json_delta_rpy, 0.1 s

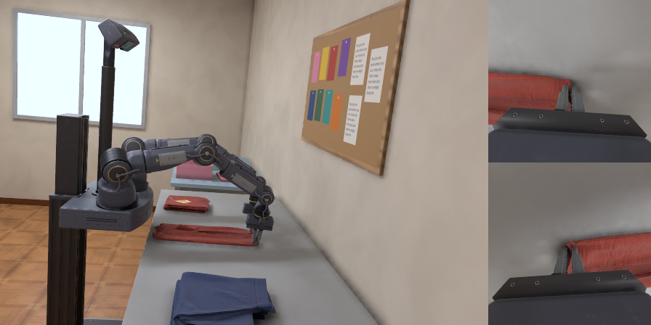R 639 -57 18, -7 18 -98, -100 -1 7, 8. L 643 102 17, -7 -17 -98, 100 1 -7, 5. Base. Camera 371 -1739 642, 11 98 -16, 99 -9 10

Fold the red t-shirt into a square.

{"right": {"position": {"x": -0.2, "y": -0.2, "z": 0.4}, "grip": 0.06}, "left": {"grip": 0.00}}
